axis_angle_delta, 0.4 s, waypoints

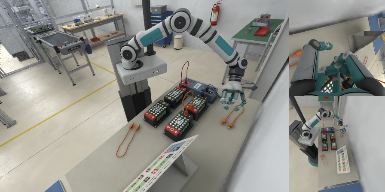R 581 381 217, 49 -51 -71, -72 -70 0, 25, tips 0 -32 146, -14 5 113, 10 13 146, -8 11 146, 21 7 89. Base. Camera 932 -199 805, -74 21 -64, 36 92 -12

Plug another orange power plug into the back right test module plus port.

position: 0.0 0.1 0.0; gripper: 2.5; thumb: 0.0 0.0 0.0; index: -0.5 0.2 -1.0; middle: 0.0 0.0 0.0; ring: 0.0 0.1 0.0; little: -0.1 0.0 0.5
base: -4.3 6.1 0.0
